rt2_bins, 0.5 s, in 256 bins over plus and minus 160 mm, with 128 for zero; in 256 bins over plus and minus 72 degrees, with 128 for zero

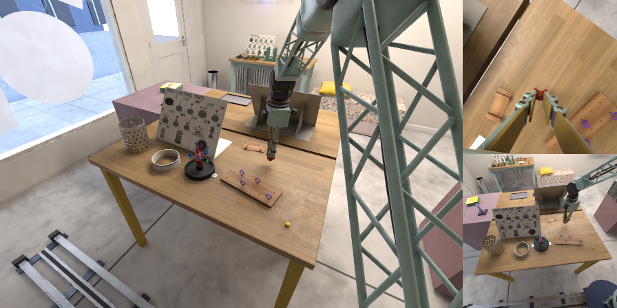R 866 35 80, 1 0 -100, -100 1 -1, 20. Base. Camera 68 211 651, 80 1 -59, 2 -100 0

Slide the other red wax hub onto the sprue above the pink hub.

0 109 208 175 128 128 140 255 128 128 128
